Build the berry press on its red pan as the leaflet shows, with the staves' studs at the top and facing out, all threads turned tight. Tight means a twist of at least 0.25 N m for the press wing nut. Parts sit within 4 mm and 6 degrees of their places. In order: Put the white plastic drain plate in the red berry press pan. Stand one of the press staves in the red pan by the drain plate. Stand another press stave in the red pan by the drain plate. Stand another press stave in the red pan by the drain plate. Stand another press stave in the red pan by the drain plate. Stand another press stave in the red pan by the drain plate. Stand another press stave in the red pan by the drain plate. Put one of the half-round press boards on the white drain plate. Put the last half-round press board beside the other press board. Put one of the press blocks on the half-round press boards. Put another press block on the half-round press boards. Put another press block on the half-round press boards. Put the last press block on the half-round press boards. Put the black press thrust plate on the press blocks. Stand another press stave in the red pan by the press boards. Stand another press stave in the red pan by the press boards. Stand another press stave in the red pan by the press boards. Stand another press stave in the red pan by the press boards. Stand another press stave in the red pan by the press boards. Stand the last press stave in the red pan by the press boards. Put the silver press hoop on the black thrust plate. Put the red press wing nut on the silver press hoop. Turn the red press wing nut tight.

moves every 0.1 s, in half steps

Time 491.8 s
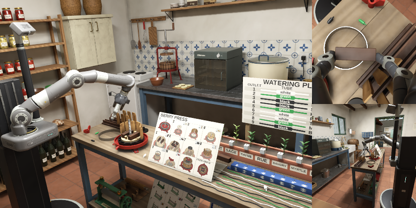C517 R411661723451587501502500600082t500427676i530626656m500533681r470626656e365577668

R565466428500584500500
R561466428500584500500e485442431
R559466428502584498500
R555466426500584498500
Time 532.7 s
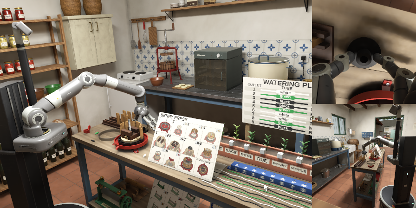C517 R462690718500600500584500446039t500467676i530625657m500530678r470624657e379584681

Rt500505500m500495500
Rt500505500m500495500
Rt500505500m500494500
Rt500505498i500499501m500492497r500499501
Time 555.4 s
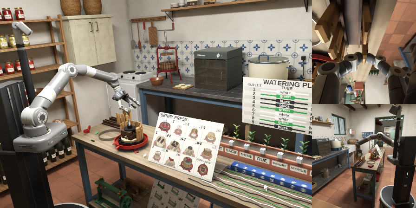C517 R434664750538589475564494577001t500487675i530603672m500512677r470603673e347569697

R501478498
R502464495500502500500i500496502r500496502
R507450488500508500500
R517446471500522500500
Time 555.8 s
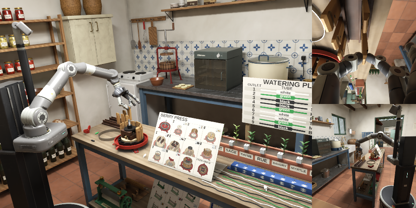C517 R435657749538589475565494576001t500487675i530595675m500512677r470597675e346566695

R529452449497536501500
R542460425497552501500
R548464407499564502500
R549462395499570502500
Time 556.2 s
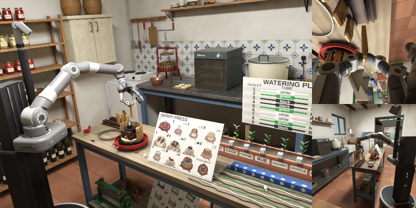C517 R443645733525589462589495546001t500487675i530595676m500512677r470595676e354569693

R546462387499572502500
R540462384499574502500
R533464381499572502500
R527464379499570502500
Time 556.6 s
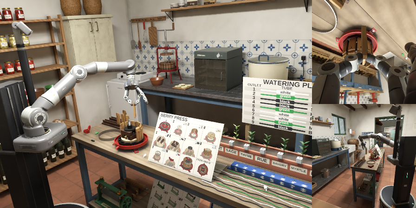C517 R451638711504589455600495499001t500487675i530595676m500512677r470595676e367573686

R522464376499570502500
R516466374499568502500
R511468371499566502500
R504466373499566502500
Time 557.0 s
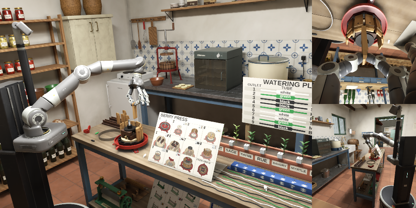C517 R455629681478589461583496444001t500487675i530595676m500512677r470595676e377572674

R501468374499564502500
R496472385499556502500
R493480396499548502500
R492502409499542502500e510490467
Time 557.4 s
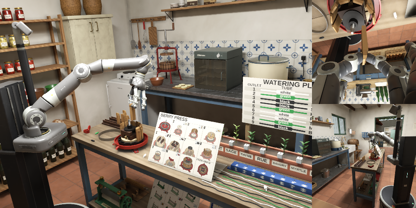C517 R454623658464589473554496416001t500487675i530595676m500512677r470595676e381568661

R494528425499536502500
R496558455499522502500
R499580478500510500500
R499596493
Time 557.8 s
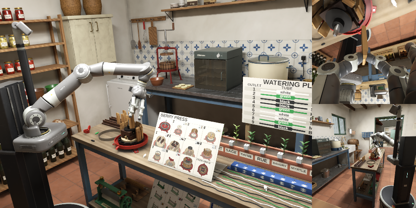C517 R452632644458589482534497406001t500487675i530595676m500512677r470595676e383569660

R500600500
R501582503
R501558503
R500528500
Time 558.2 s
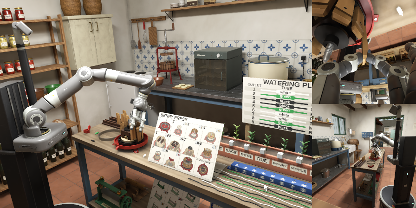C517 R453653644457589482534497406001t500487675i530595676m500512677r470595676e385574663

hold
hold
hold
R499510502500498500500
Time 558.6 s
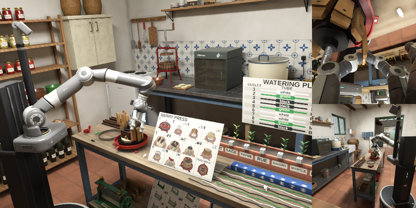C517 R453654644458589482534497406001t500487675i530595676m500512677r470595676e385574664

R498522504
R498526504
R499522502
R498524504
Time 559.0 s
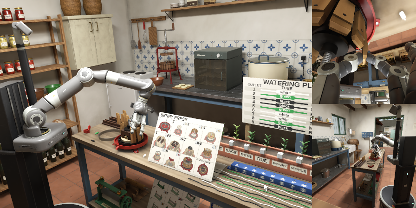C517 R452659645458589481534497406001t500487675i530595676m500512677r470595676e385576665

R497526507
R498516505
hold
hold
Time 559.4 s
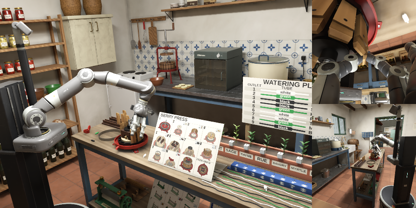C517 R452663646458589481534497406002t500487675i530595676m500513677r470595676e385577666

Rt500517492m500472486
Rt500506498m500490496
Rt500499500m500501500
Rt500498500m500502500
Rt500497500m500502500
Rt500496500m500503500
Rt500492500i500514493m500507500r500514492
Ri500517491m500505500r500522487
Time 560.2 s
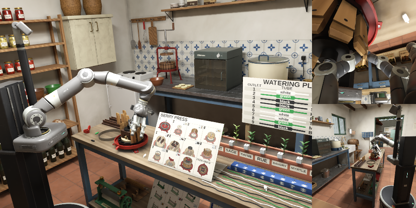C517 R452663646458589482534497406015t500480675i530602673m500519677r470602673e385577666

Ri500520488r500523485
Rt500497501i500517488m500501501r500515489
Ri500513490r500509493
Rr500505496
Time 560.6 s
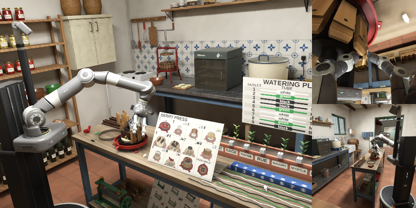C517 R452663646458589482534497406021t500476676i530622659m500521678r470623659e385577666

R500496500i500504497r500503497
R500476500e494494504
R500452500r500503497
R498434505501502498500r500503497
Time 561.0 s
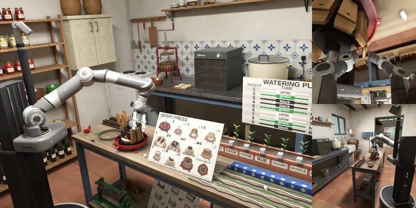C517 R452655646459589482534497406022t500476676i530625657m500521678r470621660e384575666

R495426515500506496500r500503497
R490432542501514494500r500503497
R484446570500524489500r500503497
R480470585499530487500r500503497
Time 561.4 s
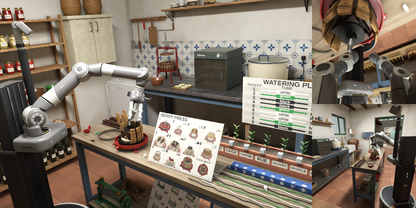C517 R450642658463592487520495402022t500476676i530625657m500521678r470619662e378568667

R477490592499534487500
R476502603498538484500r500503497e449494556
R474508613496542481500r500507494e440500567
R471508620494542480500e434504569
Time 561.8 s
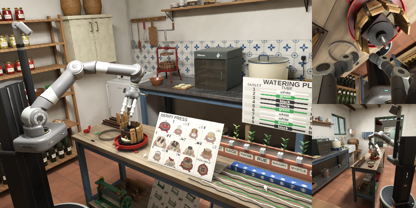C517 R444643682473596495489491401021t500476676i530625657m500521678r470620661e366566680

R471508620493544482500r500508493e435512568
R473510621491544481500r500503497e440522567
R473510621490544483500e443532564
R475508611489540484500e453538558
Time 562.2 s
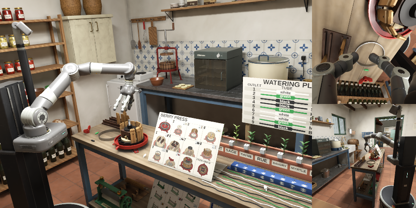C517 R439645709485599494455488411021t500476676i530625657m500521678r470624657e353570695

R478510595490536487500e464540547
R481522581491530490500
R485532568492524492500
R491540544495516496500
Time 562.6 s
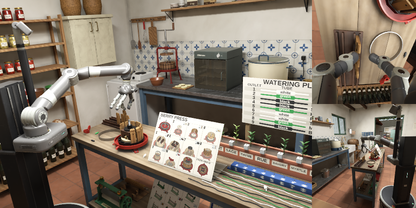C517 R435649725490599490437486423021t500476676i530625657m500521678r470625657e347580704

R496542520499508497500
R498526505
R500508500
hold
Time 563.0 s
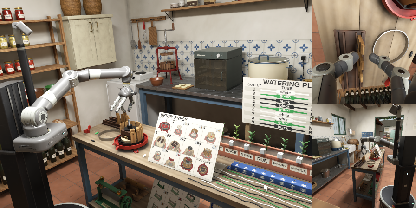C517 R435655727491599490435486426021t500476676i530625657m500521678r470625657e346584706

R501500498
R498504499
R499526497
R500550496
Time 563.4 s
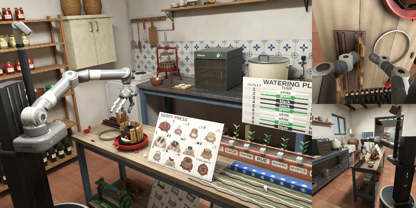C517 R435659727491599490435486426021t500476676i530625657m500521678r470625657e346585707

R499556497
R498546499
R498526499500500500500
R500508500
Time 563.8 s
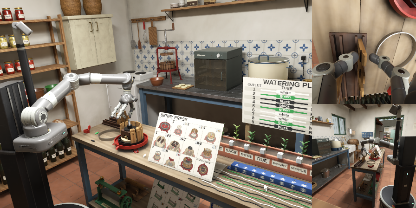C517 R434668727490599489435486426021t500476676i530625657m500521678r470625657e346589708

hold
hold
Rt500505500m500495500
Rm500494500
Rt500506500m500494500
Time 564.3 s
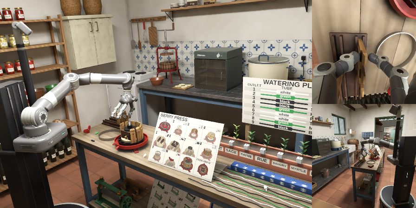C517 R435667727491599490435486426015t500479676i530625657m500518678r470625657e346589708

Rt500506500m500494500
Rt500506500m500494500
Rt500503500m500497500
Rt500509496i500498501m500485493r500497503
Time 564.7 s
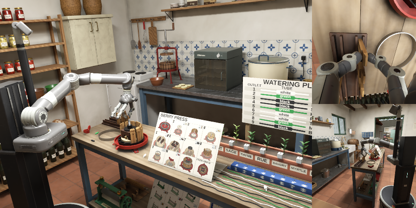C517 R435667727491599490435486426007t500483677i530625657m500514679r470625657e346589708

Rt500518491i500495504m500471484r500493506
Rt500525486i500493506m500462476r500493506
R499500497507500494500i500492506r500492506
R497498497511500490500t500523488i500492506m500462477r500492506
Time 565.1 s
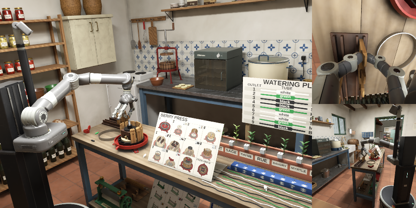C517 R435668727493599492435489425001t500486674i530618663m500511677r470618663e344588709

R497490497508500492500i500492506m500463478r500492506
R501484498i500492505r500492505
R503482499i500492505r500492505
R500480500i500492505r500492505e500498500
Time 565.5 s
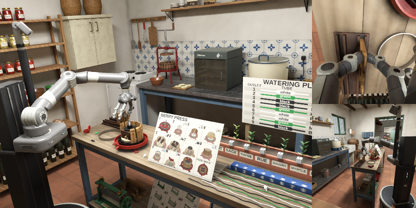C517 R435665727496600495434494425001t500486674i530607670m500511677r470607670e341585709

R498478499i500492505r500492505
R498478499i500492504r500493504
R495466491500494500500
R488454482500484500500
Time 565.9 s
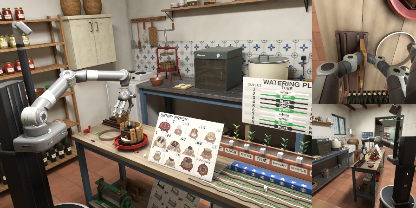C517 R434659726496600495436494424001t500486674i530598675m500511677r470599675e341583708

R479456464499468502500i500497501
R467468446499454502500
R457480433499442502500
R449488423497430501500
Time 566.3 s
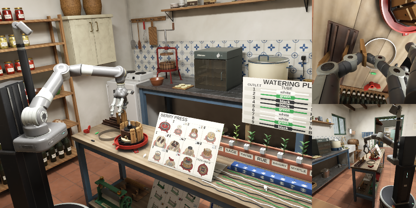C517 R427652715497600494465494407001t500486674i530595676m500511677r470599675e333569703

R451492413496422500500
R453494409496418500500e453422444
R458492412497414501500e462424433
R466492413496414500500
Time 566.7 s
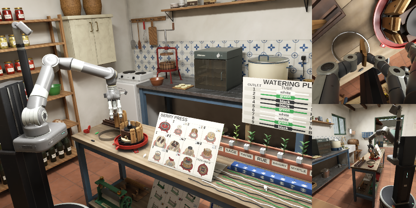C517 R418650698502600493518492402001t500486674i530595676m500511677r470599675e322551690

R474492416496414500500
R481492419496414498500
R490492423498414499500
R497492427498416499500
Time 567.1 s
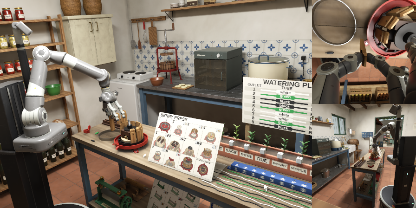C517 R413649678508600495581491442001t500486674i530595676m500511677r470599675e320535668

R507492431496416498500
R514492434498416499500
R520492441499420497500e518484440
R526494446499424497500
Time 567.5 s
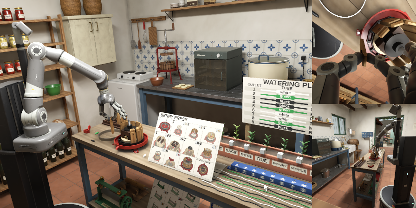C517 R416647663511599501599489503001t500486674i530595676m500511677r470599675e323529649

R530494452498428499500
R535494456500434500500
R537494462501436498500
R540494463501436498500
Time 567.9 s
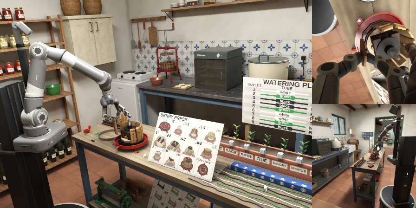C517 R422646654510599506587488548001t500486674i530595676m500511677r470599675e330529645

R546494466501436498500
R549496467501436498500
R551496470501438498500e554520511
R549504474501442498500
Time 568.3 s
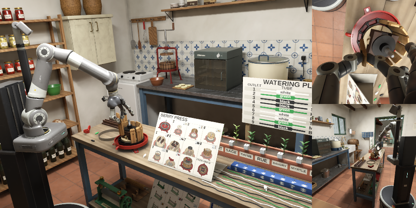C517 R433645646507599511549487586001t500486674i530595676m500511677r470599675e341532646

R545522476501446498500
R535538480503460499500
R518546488502480501500
R503538497500492500500
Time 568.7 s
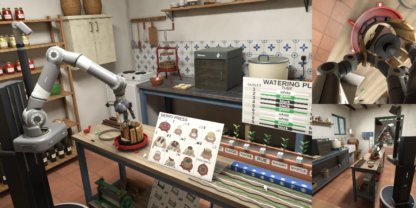C517 R441652642502599514521486597001t500486674i530595676m500511677r470599675e353538647

R500518500499498497500
hold
R498500499
hold
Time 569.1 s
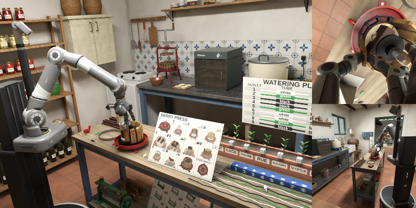C517 R441655642503599514520486597001t500486674i530595676m500511677r470599675e354538647

R500504500
R500512500500498500500
R497518501
R497518501t500522489m500462477r500499500
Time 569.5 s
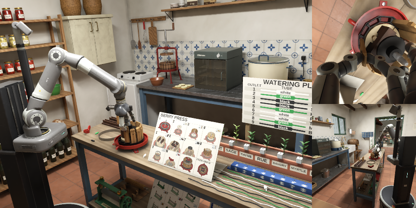C517 R441657642503599514519486597001t500486674i530595676m500511677r470599675e355539648

R499516502
R501516503
R502518505r500497501e509508510
R501520507e510510513
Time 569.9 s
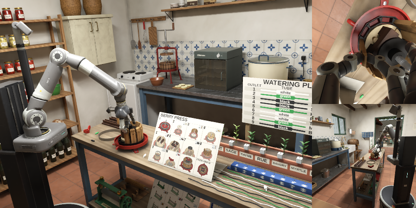C517 R441661643503599513519486597001t500486675i530595676m500511677r470597675e356540649

R500518509
hold
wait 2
Rt500518492m500469483
Rt500507498m500487495
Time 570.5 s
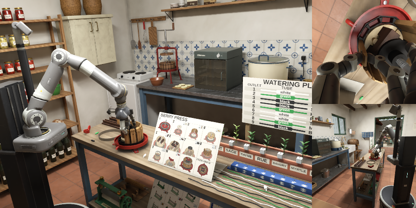C517 R441663644503599513519487597002t500486674i530595676m500512678r470595676e357541650

Rt500499500m500501500
Rt500498500m500502500
Rt500497499m500502499
Rt500495500m500503499
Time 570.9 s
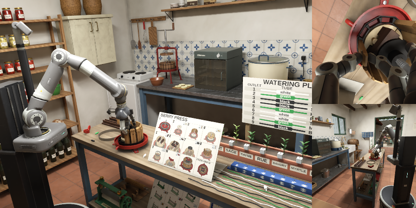C517 R441663644503599513519486597007t500484674i530595676m500515678r470595676e357541650

Rt500491501i500513493m500507500r500513493
Rt500490501i500517491m500507500r500520489
Rt500494501i500517490m500505500r500520488
Rt500498501i500515489m500502500r500517488
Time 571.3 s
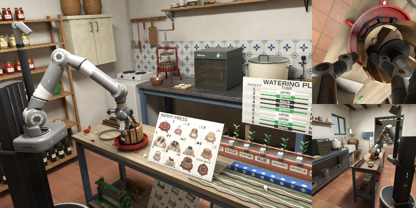C517 R441663644503599514519486597023t500476675i530612667m500522678r470614665e357541650

Ri500513490r500511491
Rr500507494
R500496500i500506496r500504497
R500478500
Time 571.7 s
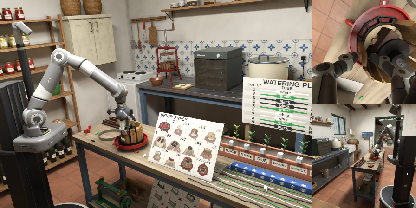C517 R441663644503599514519486597023t500476676i530624657m500522678r470624657e357541650

R500458500i500501499r500501499
R499440502
R499432508
R496432529499504497500
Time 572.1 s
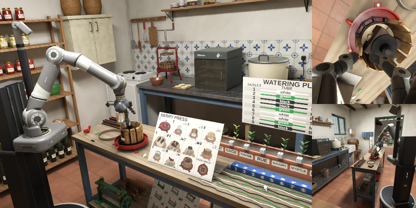C517 R441649646504599514519486597022t500476676i530624657m500522678r470624657e351537647

R491442555498508495500
R486462577495510491500e454486519
R485486588495512491500
R485502598495512491500
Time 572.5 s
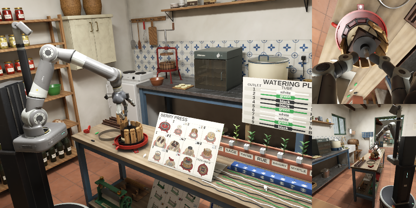C517 R438642661510599511526487596022t500476676i530624657m500522678r470625657e341534650

R484510605493514490500
R480514614492514488500
R480518620492514488500e469514561
R480518620492516488500e470522572
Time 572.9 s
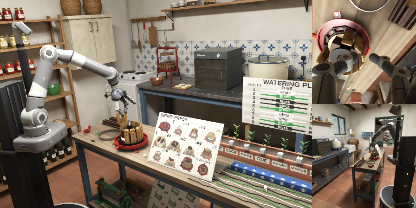C517 R434646689520598502537491592022t500476676i530624657m500522678r470625657e335535661

R482516619492516488500e470530577
R481516618492516488500
R480516620492516488500
R482516621490516487500
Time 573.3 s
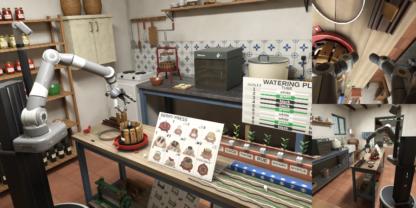C517 R431649715528596492548493587022t500476676i530624657m500522678r470625657e329544679

R482518619490514489500
R480518620491514490500e479576587
R481518618491516490500e484586585
R481516616491516490500e499590576
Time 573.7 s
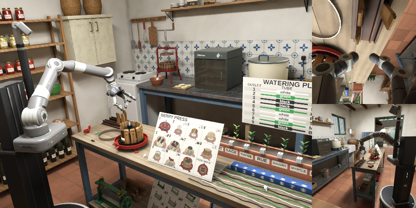C517 R426653742534592481558496581022t500476676i530624657m500522678r470625657e325561698

R484516611491514491500e510594566
R488514587492510492500
R492510558495508496500
R497502527499504497500
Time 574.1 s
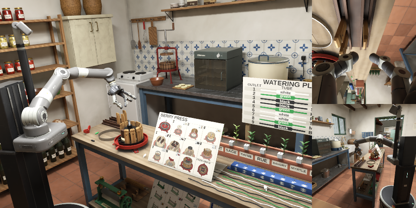C517 R424655758536589473564497576022t500476676i530624657m500522678r470625657e328579710

hold
hold
hold
hold
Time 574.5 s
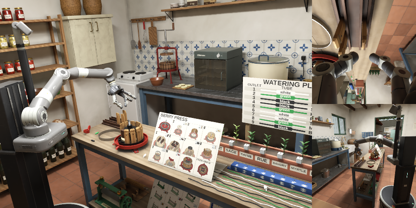C517 R424655759537589473564497576022t500476676i530624657m500522678r470625657e328579710

hold
R501500498
hold
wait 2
R500498500511498509500
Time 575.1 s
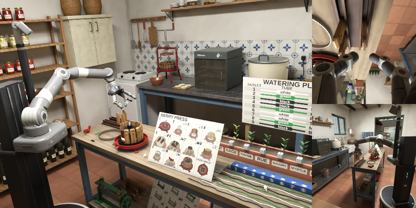C517 R424656759536590474564496577022t500476676i530624657m500522678r470625657e328579710

R497498501524498519500
R496496498538498528500
R495496502545498533500
R495494502540500529500
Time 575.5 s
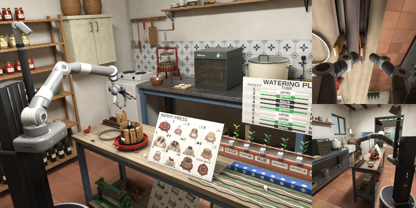C517 R423655760516599501565489575022t500476676i530624657m500522678r470625657e335567701

R497496503530500520500
R497498503515500511500
R500498500505500504500
hold
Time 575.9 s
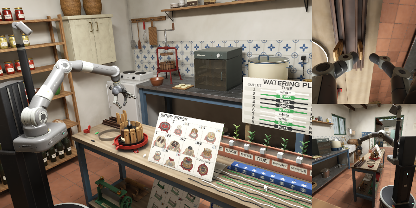C517 R422655761509599510566486574022t500476676i530624657m500522678r470625657e339563696

hold
R501500498489500491500
R502502496475500482500
R501502498464502473500e458550551
